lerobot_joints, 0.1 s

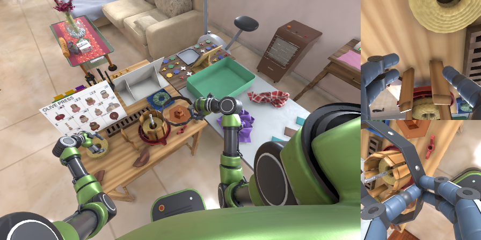R joints 16 -6 128 52 -84 127, 488 -203 1103, 30 23 -92, -60 -71 -37, 0, tips 0 -7 145, 12 7 146, -12 7 146. L joints 26 9 82 36 -61 152, 556 346 906, 4 -32 -95, 100 2 4, 57, tips 0 37 145, 12 -37 147, -12 -36 147. Torso joints 767. Base. Camera 99 -18 1757, 49 -14 -86, -28 -96 0
{"right_j1.pos": 15.9, "right_j2.pos": -6.1, "right_j3.pos": 128.4, "right_j4.pos": 51.6, "right_j5.pos": -84.1, "right_j6.pos": 126.6, "right_grip.pos": 0, "right_thumb_x.pos": 0.0, "right_thumb_y.pos": -7.2, "right_thumb_z.pos": 145.0, "right_index_x.pos": 11.5, "right_index_y.pos": 6.9, "right_index_z.pos": 145.7, "right_middle_x.pos": -11.5, "right_middle_y.pos": 7.2, "right_middle_z.pos": 145.9, "left_j1.pos": 26.4, "left_j2.pos": 9.1, "left_j3.pos": 82.3, "left_j4.pos": 35.8, "left_j5.pos": -61.0, "left_j6.pos": 152.1, "left_grip.pos": 45, "left_thumb_x.pos": 0.0, "left_thumb_y.pos": 37.5, "left_thumb_z.pos": 145.2, "left_index_x.pos": 11.5, "left_index_y.pos": -36.5, "left_index_z.pos": 146.9, "left_middle_x.pos": -11.5, "left_middle_y.pos": -36.3, "left_middle_z.pos": 147.0, "t1.pos": 767.1, "forward.pos": 0.0, "left.pos": 0.0, "turn_left.pos": 0.0}

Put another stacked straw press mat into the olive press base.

{"right_j1.pos": 16.2, "right_j2.pos": -6.2, "right_j3.pos": 128.5, "right_j4.pos": 52.1, "right_j5.pos": -83.8, "right_j6.pos": 126.4, "right_grip.pos": 0, "right_thumb_x.pos": 0.0, "right_thumb_y.pos": 15.9, "right_thumb_z.pos": 131.1, "right_index_x.pos": 11.5, "right_index_y.pos": -10.1, "right_index_z.pos": 136.7, "right_middle_x.pos": -11.5, "right_middle_y.pos": -10.0, "right_middle_z.pos": 137.3, "left_j1.pos": 31.2, "left_j2.pos": 10.5, "left_j3.pos": 73.8, "left_j4.pos": 34.9, "left_j5.pos": -51.9, "left_j6.pos": 152.8, "left_grip.pos": 45, "left_thumb_x.pos": 0.0, "left_thumb_y.pos": 37.7, "left_thumb_z.pos": 145.2, "left_index_x.pos": 11.5, "left_index_y.pos": -36.4, "left_index_z.pos": 147.0, "left_middle_x.pos": -11.5, "left_middle_y.pos": -36.2, "left_middle_z.pos": 147.1, "t1.pos": 767.2, "forward.pos": 0.0, "left.pos": -0.1, "turn_left.pos": 0.0}
